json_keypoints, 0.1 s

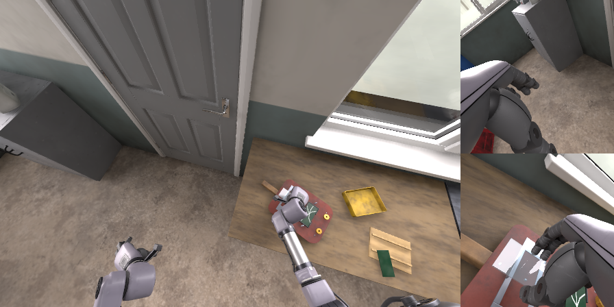R 338 -360 69, 1 -2 -100, 59 -81 2, 48, tips 15 15 124, 23 78 125, 5 78 125, -12 42 59, -28 39 53. L 294 325 179, 13 2 -99, -61 -79 -9, 96, tips 15 12 123, 26 -105 124, 5 -106 125, -16 -106 122, -40 -102 103. Base. Head -15 63. Camera 221 -16 953, 44 -12 -89, -26 -97 0
{"right": {"points": [336.6, -358.1, 189.4, 318.4, -332.6, 68.7, 358.1, -387.3, 70.1], "thumb": [15.0, 15.2, 124.4], "index": [23.3, 77.8, 125.5], "middle": [5.0, 77.8, 125.0], "ring": [-11.6, 42.0, 59.0], "little": [-27.5, 39.4, 53.2]}, "left": {"points": [278.5, 323.2, 297.9, 258.0, 279.5, 173.7, 329.1, 370.6, 184.1], "thumb": [15.0, 12.0, 123.1], "index": [25.9, -105.4, 124.4], "middle": [5.0, -106.2, 125.3], "ring": [-16.1, -106.4, 121.7], "little": [-39.7, -102.0, 103.2]}, "base": [0.0, 0.0, 0.000], "head": [-0.261, 1.099]}

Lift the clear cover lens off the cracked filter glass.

{"right": {"points": [336.6, -358.1, 186.8, 322.5, -338.6, 66.3, 353.7, -381.4, 67.4], "thumb": [14.8, 20.4, 123.5], "index": [23.3, 76.0, 125.4], "middle": [5.0, 75.5, 124.4], "ring": [-11.5, 41.6, 59.0], "little": [-27.2, 39.0, 53.6]}, "left": {"points": [278.6, 323.1, 298.0, 258.1, 279.5, 173.8, 329.2, 370.5, 184.2]}, "base": [-0.1, -0.1, 0.000]}
